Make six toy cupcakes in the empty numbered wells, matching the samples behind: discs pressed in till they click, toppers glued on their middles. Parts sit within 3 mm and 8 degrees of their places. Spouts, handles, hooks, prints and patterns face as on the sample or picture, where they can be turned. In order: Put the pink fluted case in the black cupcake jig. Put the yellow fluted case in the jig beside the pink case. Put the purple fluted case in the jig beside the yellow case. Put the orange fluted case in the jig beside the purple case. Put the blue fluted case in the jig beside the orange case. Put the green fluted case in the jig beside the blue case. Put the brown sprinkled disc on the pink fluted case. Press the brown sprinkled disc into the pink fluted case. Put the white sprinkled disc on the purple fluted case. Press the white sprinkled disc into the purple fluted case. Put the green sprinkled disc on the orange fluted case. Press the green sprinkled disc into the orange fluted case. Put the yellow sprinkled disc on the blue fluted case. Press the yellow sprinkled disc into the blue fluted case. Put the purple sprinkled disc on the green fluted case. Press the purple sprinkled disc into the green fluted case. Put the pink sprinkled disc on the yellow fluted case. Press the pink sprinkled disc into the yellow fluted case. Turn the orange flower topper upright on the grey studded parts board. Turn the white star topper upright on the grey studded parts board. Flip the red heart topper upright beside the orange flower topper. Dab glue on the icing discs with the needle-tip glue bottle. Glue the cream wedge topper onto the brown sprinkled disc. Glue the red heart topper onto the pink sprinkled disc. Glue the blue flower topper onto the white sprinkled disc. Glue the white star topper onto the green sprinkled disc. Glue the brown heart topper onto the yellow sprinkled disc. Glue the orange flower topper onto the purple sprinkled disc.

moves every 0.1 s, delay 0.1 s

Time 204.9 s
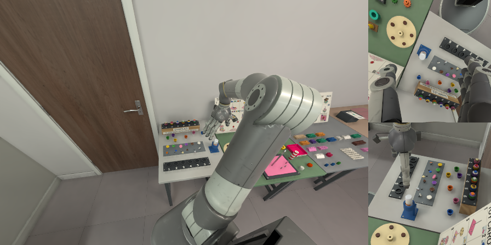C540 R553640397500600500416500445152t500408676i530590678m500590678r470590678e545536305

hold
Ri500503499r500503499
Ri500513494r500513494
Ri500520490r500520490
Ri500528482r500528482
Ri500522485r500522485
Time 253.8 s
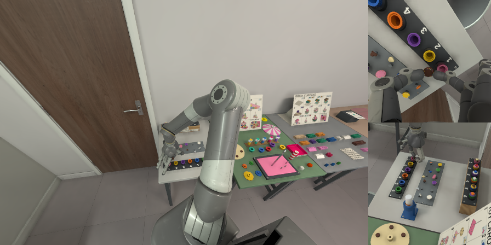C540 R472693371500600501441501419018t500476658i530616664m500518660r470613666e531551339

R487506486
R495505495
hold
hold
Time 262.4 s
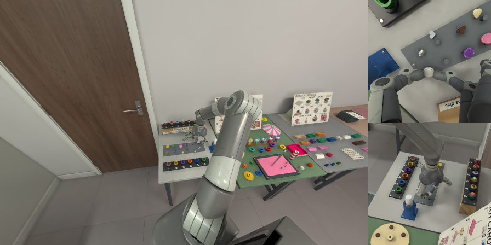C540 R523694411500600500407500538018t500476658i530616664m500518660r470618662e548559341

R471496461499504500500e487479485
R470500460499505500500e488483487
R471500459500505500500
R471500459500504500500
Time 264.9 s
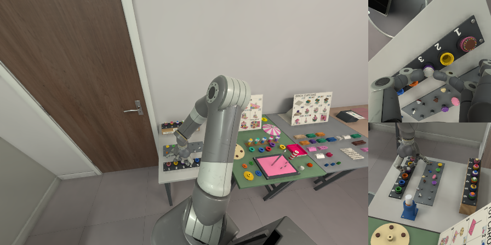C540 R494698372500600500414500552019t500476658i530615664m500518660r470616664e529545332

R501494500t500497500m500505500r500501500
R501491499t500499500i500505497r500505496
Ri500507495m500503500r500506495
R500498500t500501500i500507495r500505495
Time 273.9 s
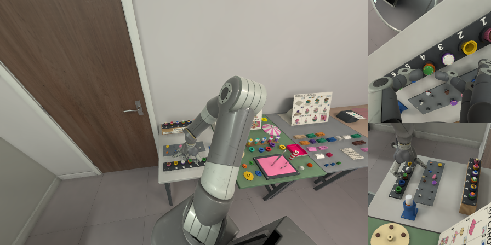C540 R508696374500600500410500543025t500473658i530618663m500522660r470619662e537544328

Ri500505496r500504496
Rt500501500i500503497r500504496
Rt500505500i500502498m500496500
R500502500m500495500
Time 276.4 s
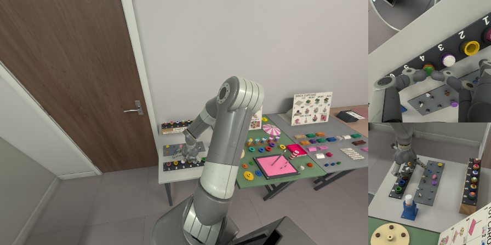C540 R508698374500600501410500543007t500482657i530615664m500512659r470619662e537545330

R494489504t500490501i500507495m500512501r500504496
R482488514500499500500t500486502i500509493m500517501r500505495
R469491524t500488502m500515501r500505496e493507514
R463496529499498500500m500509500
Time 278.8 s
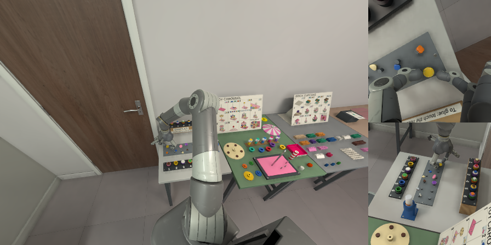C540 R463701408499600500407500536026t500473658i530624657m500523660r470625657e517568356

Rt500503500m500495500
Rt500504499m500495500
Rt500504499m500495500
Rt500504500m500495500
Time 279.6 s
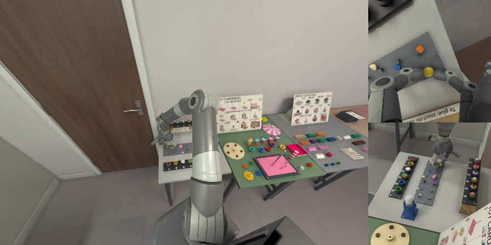C540 R463701408499600500407500536018t500476658i530623658m500517660r470623658e517567355

R515480491t500502499i500495504m500498499r500497502
R528480483500501500500i500495504r500495504
R538488479
R542496477500501500500
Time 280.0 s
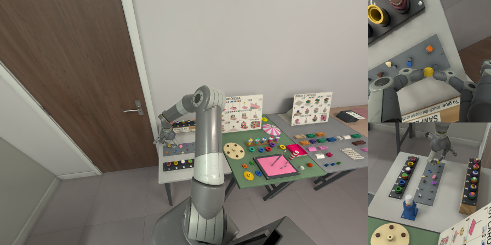C540 R471693403499600500407499537018t500476658i530617663m500517660r470618662e524558347

R542500476500502499500
R543500475e522485480
R543500475499502500500
R543500476499502500500
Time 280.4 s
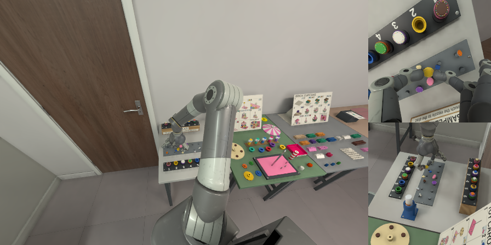C540 R493693391500600501408499539018t500476658i530616664m500517660r470616664e534551338

R543500477
R542500476500501499500
R542501476499502499500
R539502478499502500500
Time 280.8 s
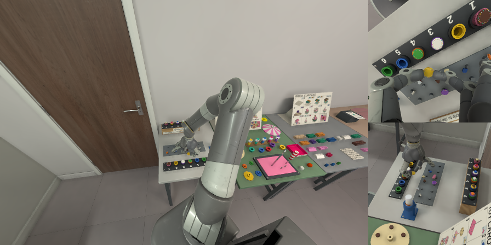C540 R512693381500600500409500541018t500476658i530616664m500517660r470616664e541545328

R528504485
R516506491
R506505496
R501502499500500499500
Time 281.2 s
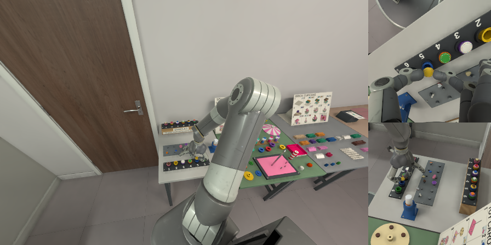C540 R520695376499600500409499542018t500476658i530616664m500517660r470616664e544544325

hold
hold
R501504500
R501507500
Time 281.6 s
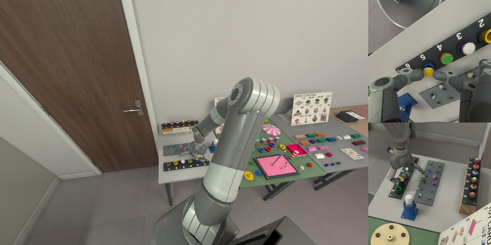C540 R520696376500600500409500542018t500476658i530616664m500517660r470616664e544545326

R500507500
R499505500
R500503500
hold
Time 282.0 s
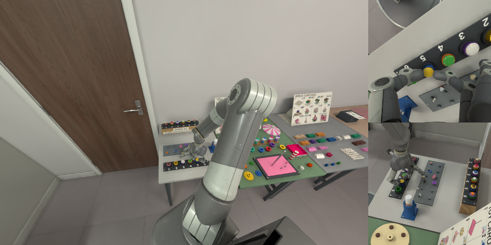C540 R520698376500600500409500542018t500476658i530616664m500517660r470616664e544546327

hold
hold
Rt500501500m500499499
Rt500500499m500499500
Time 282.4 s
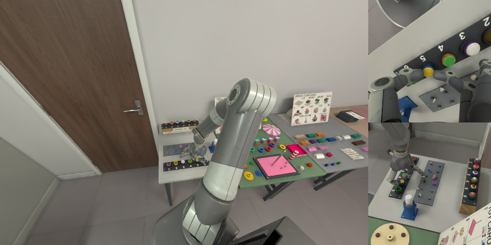C540 R520698376500600500409500542018t500476658i530616664m500517660r470616664e544546327

Rt500498500m500502500
R500498500t500497500m500503500
R500494500i500501499m500506500r500501499
R500491500t500499500i500505496r500505496
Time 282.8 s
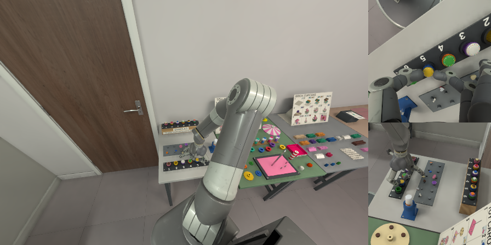C540 R520697376500600500409500542023t500474658i530616664m500520660r470616664e544545326

R500494500t500501500i500507495r500507495
Ri500507495r500507495
Ri500504496r500504496
Ri500502498r500502498
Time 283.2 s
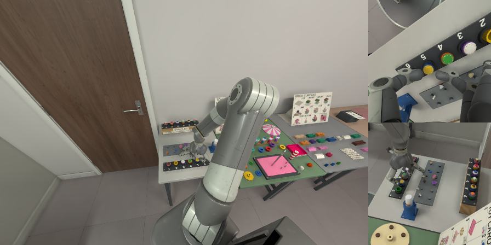C540 R520696376500600500409500542025t500474657i530623659m500523660r470623659e543545325

Rt500505500m500496500r500502498
R500501499499500500500m500495500
R501502499m500495500
Rt500503500m500495500
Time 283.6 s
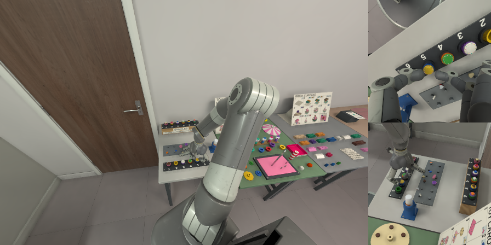C540 R521696376500600499409500542018t500478657i530621660m500520660r470622660e544545326

R500502500t500503500m500495500
R499503500
R500504500t500504500
R500507500t500500499m500498499r500502498
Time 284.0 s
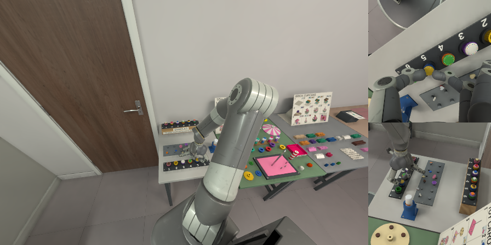C540 R521697376500600499409500542010t500481658i530621660m500514660r470622660e544546327

R500510499t500500499i500501499m500498499r500500499e503507507
R500513499t500499501i500503497m500500501r500503497
R500516499i500502499m500500502r500502498
R500517499i500501499r500502498
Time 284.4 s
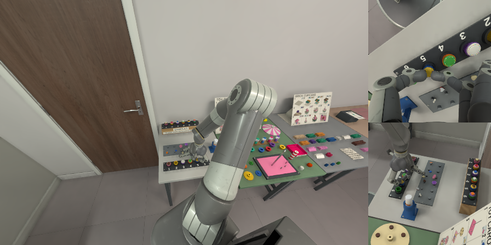C540 R520699377501600500409500542007t500482654i530620661m500513656r470619662e544547329

R500517499r500501499
R500517499t500500504i500497502r500501499
R500515499i500496503
R500507499i500496503
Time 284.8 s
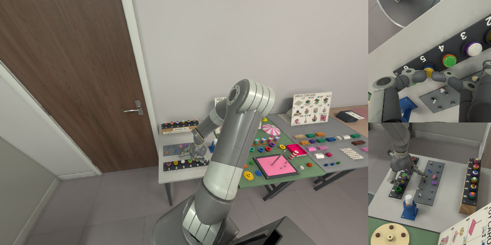C540 R521699377501600500409501542008t500482653i530619661m500513655r470617664e544547330

R500499499
R500498499
Ri500498501
Rm500500501
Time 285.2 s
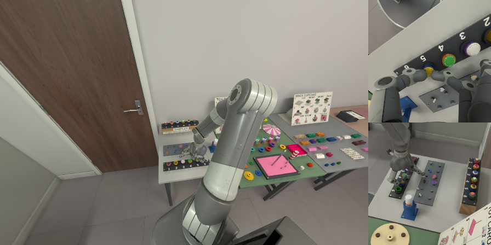C540 R520698376500600500409500542006t500483657i530616664m500512659r470616664e544546327

hold
R500500500r500505496
R499495501t500496501i500503498m500504501
R497489506t500490502i500506496m500512501
R491488519t500486501i500508494m500517501r500505495
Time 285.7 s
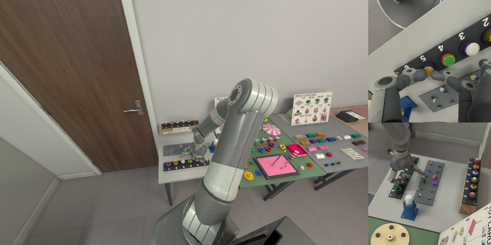C540 R520696376500600499409501542010t500481657i530616663m500514659r470620661e544545326

R484491532500499500500t500488500i500507494m500515500r500504496
R480496540500498500500t500492500m500509500r500504496
R479499542500498500500i500502498
R479500541500498500500e497520527
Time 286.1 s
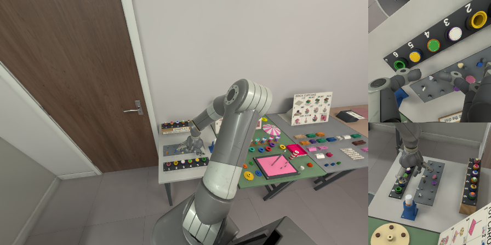C540 R513693391500600499408501540038t500469658i530624657m500530660r470620661e542550334

R479501541500498500500
R479502541501498500500
R480504537501498500500
R487507525
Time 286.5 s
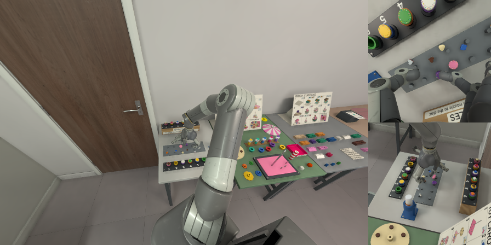C540 R504694409500600499407501538040t500467658i530624657m500531660r470621661e538560346

R494510513501499501500
R498506505
Rr500505496
R500500500
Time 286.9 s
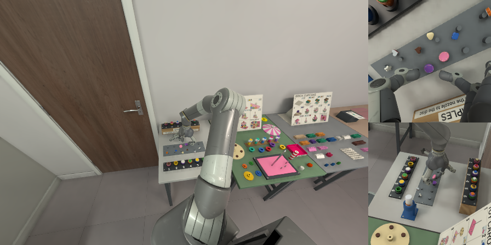C540 R501697414500600499407500536040t500467658i530624657m500531660r470621660e538563349

hold
R500501500t500506500m500496500r500501499
R500506500m500495500
R500512499501499499500m500495500
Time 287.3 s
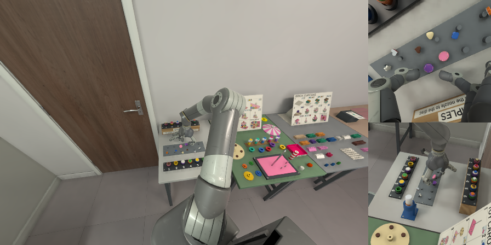C540 R501697414500600500407500536036t500469658i530624657m500529660r470625657e538564350

R500513500t500503500m500495500
R499509500t500502500m500495500
R500504500t500502500m500495500
Rt500503500m500495500
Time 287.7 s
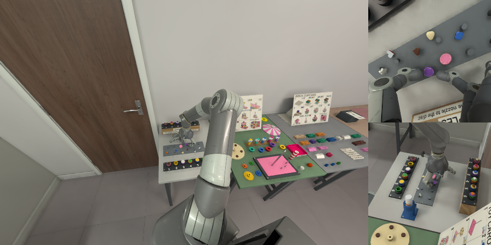C540 R501702414500600500407500536026t500473658i530624657m500523660r470625657e537565351

Rt500504499m500495500
Rm500495500
Rt500504499m500495500
Rt500499500m500499500
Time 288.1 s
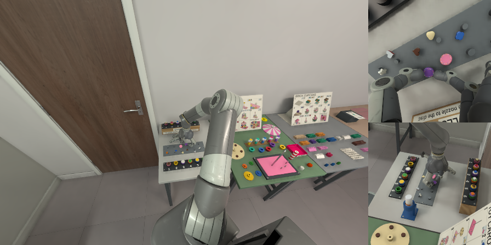C540 R501702414500600501407500536018t500476658i530624657m500518660r470625657e537565351

Rt500500499i500497503m500499499r500497503
Ri500495504r500496504
R500499500t500502499i500494505m500498499r500496504
R501491499i500494505
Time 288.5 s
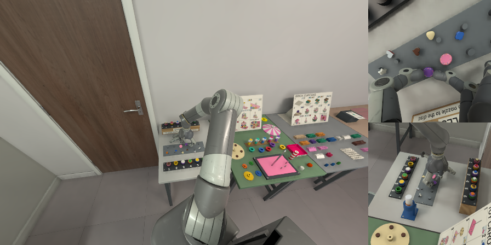C540 R501702414500600500407500536018t500476657i530620661m500517660r470622660e537565351

R503483496
R513480484500501500500r500499501
R525481472499502500500i500498501e516477473
R532488464499502500500e519479471
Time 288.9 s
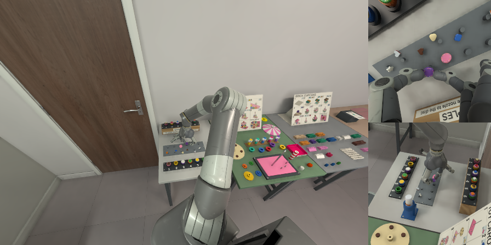C540 R505695409501600501407500536018t500476658i530617664m500518660r470619662e541557343

R534496461499502500500
R534500460499502500500
R535501461499503501500
R535501461
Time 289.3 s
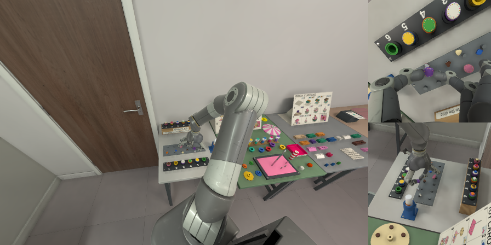C540 R522693390500600500408500540018t500476658i530615664m500518660r470619662e547549330

R532502464499502500500
R523505473
R514507484
R506505494500501500500
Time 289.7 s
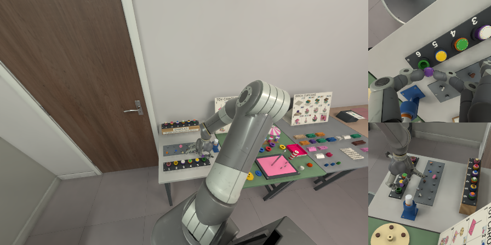C540 R532694379500600500409500542018t500476658i530615664m500518660r470619662e550546323

hold
R500500499
hold
hold
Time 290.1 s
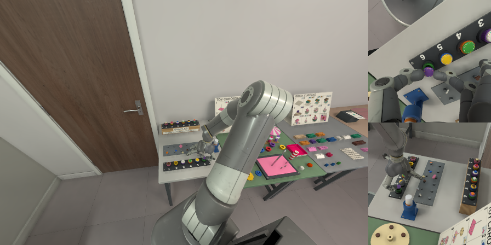C540 R533695378499600500409499542018t500476658i530615664m500518660r470619662e550546323

R500503500499499499500
R501507500499498499500
R500508501
R500505501
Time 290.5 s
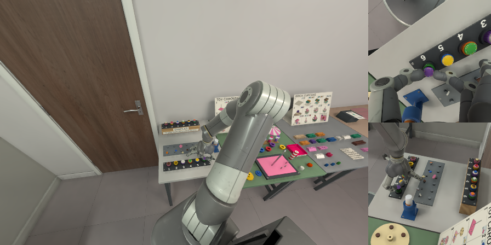C540 R533698378500600499409501541018t500476658i530615664m500518660r470619662e550547325

R500502500
hold
hold
R500501500t500501500m500499499
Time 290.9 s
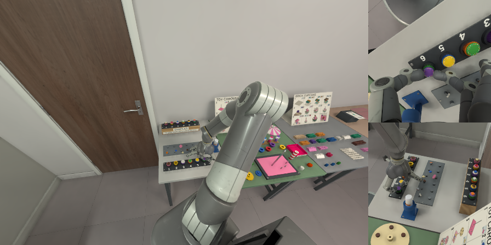C540 R533698378500600499409501541018t500476658i530615664m500518660r470619662e551547325

Rt500499500m500499500
R500499500t500498500m500502500
R500497500t500497500m500503501e503499497
R500494499t500498500i500502499m500505500r500501499
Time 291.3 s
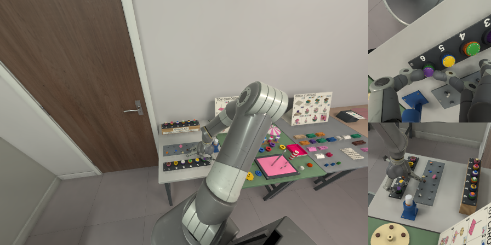C540 R533698378500600499409501541019t500475658i530615664m500518660r470619662e551547325

R501492499t500499500i500506496m500504500r500503497
R500494500t500501500i500507495m500503500r500504496
Ri500506495
R500500500
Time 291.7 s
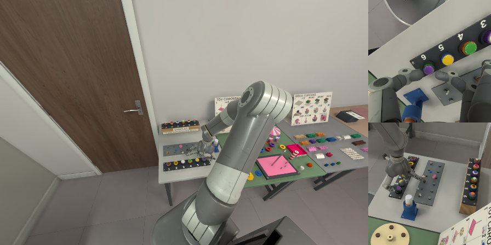C540 R533695378500600499409501541025t500474658i530622659m500523660r470618662e551546323

Ri500502498r500503497
Rt500505500m500496500r500506494
R500501500i500501499m500495500
R500502500m500495500
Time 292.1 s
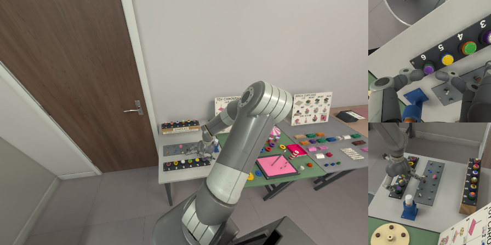C540 R533696378500600499409501541018t500478658i530624657m500519660r470618662e551546323

R500502500501500500500t500504500m500495500
R500502500m500495500
R500502500t500503500
R500503500t500501500m500499500
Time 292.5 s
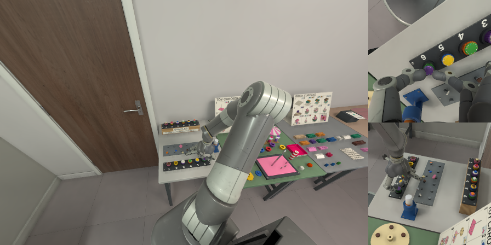C540 R533697378500600500409500541010t500481658i530625657m500514660r470619662e551547324

R499507500t500500499i500497502m500498499r500504496
R499511499t500502500i500501500m500499500r500506495
R500513499t500500501i500499501m500499500r500505496
R500516499t500500501i500497503r500503497
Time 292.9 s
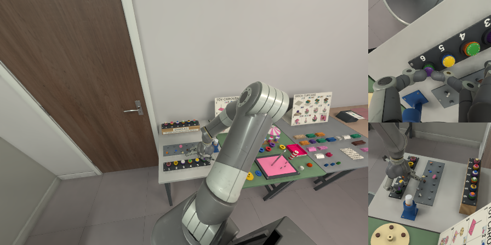C540 R533699379501600500409500541007t500483655i530624657m500513657r470622660e551548326

R500517499499500500500t500499502i500495505m500499502r500499500
R500518499i500494505r500498502
Rr500495504
R500515499i500499501
